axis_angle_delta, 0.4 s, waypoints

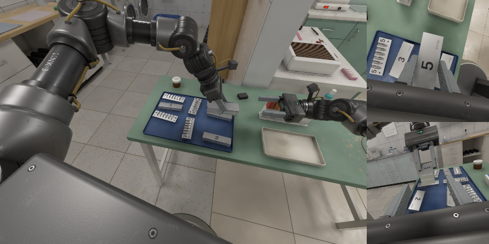R 615 -101 163, -26 97 0, 97 26 0, 68. L 571 43 156, 12 -53 -84, -97 -23 0, 39. Camera 121 29 565, 58 24 -78, 38 -93 0

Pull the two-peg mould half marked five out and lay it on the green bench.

right position: 0.0 0.0 0.0
left position: 1.2 -2.2 9.2; rotation: -0.19 -0.02 0.98 0.6; gripper: 0.0
